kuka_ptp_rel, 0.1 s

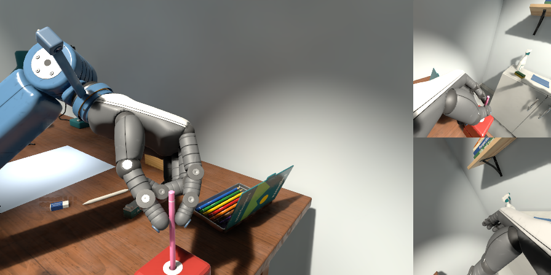R joints 23 22 -19 131 26 -70 84, 705 -49 381, 33 83 -44, 93 -35 3, 136, tips 21 -15 175, 30 148 177, 6 149 178, -18 150 173, -40 147 146. L joints -3 16 28 127 59 -85 24, 574 336 200, 12 -71 -69, -99 -17 0, 0, tips 29 -55 176, 30 -83 177, 8 -44 121, -12 -39 124, -27 -45 127. Torso joints 407. Camera 574 24 417, 14 93 -34, 99 -14 2

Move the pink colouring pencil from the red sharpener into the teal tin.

L: GRIP(0.2)
